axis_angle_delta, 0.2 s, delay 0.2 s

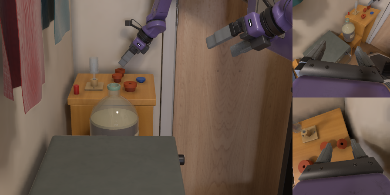R 519 -458 72, 59 -22 -77, -35 -94 0, 61. L 412 281 317, 55 -63 -55, -84 -42 -35, 94. Camera 860 1244 583, -23 -90 -36, -97 24 2

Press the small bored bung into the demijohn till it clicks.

right position: 1.7 -0.6 -3.0; gripper: 5.2
left position: 0.0 0.0 0.0; rotation: 0.00 -0.05 1.00 0.1
